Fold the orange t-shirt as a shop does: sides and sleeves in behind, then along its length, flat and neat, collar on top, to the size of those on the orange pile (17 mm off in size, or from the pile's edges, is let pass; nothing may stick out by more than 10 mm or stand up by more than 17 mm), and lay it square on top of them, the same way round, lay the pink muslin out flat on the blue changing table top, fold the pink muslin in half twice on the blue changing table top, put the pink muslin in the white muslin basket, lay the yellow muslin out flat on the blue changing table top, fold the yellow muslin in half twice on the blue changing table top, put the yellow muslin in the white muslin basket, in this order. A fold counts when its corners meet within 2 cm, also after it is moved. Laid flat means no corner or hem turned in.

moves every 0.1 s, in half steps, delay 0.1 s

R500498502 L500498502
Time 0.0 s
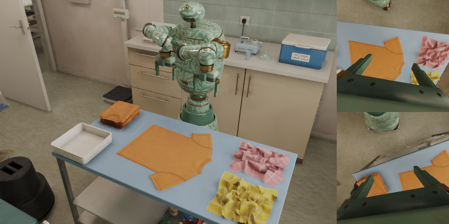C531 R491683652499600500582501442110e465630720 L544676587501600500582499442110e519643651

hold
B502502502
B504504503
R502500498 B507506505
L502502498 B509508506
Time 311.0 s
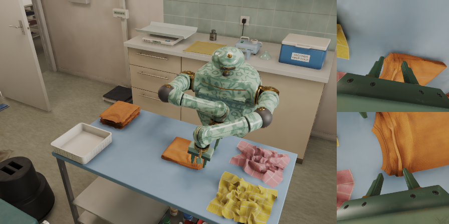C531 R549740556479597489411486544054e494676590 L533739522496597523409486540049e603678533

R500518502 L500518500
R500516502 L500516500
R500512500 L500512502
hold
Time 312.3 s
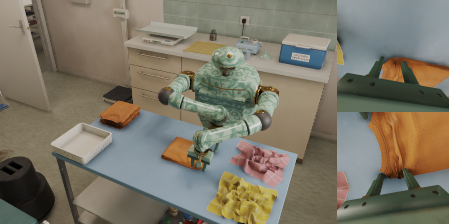C531 R549745556479597489411486544054e494680589 L533745523496597523409486540049e603681533

L500506502
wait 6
L500504502
hold
hold
hold
hold
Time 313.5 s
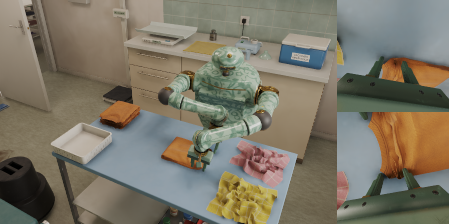C531 R549745556479597489411486544054e494680589 L533745523496597523409487540049e603682533

hold
R498504500500500500495 L500504502502498502495
R496504502 L498504504
R494504502500502502493 L496504504502500502495
R492504504 L494504506502500502500
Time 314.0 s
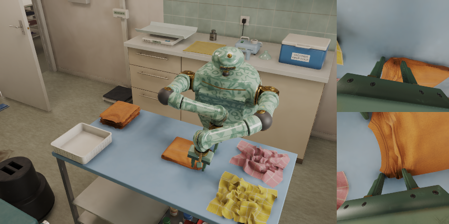C531 R548745556479597489411486544042e493680589 L532745523495597523409486539039e603682533

R494502504502500502495 L492504506502500504495
R492502504502500502500 L492504506
R492504502502500502494 L492504504502500502494
R492504504 L490504506
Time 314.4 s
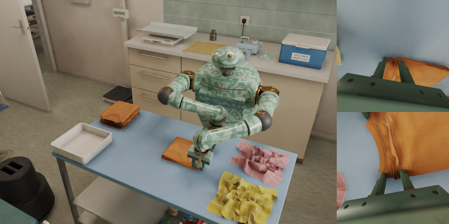C531 R547745557478597490412485545032e493679590 L532745523494597524409485539029e603682533

R494502504500502502495 L492502506502500504495
R492502504 L492502506
R494504502502500502494 L494502504502500502495
R492504504502500502500 L492502504502500502500
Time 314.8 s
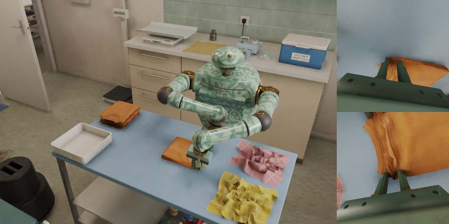C531 R546745557477597490412483545021e492679590 L530745524492597525409483538019e603683533

R494504504500500502494 L494502502500500502495
R494504504500500502500 L494502502500500502500
R494504504502500502494 L494504502500500502496
R492504504 L494504502
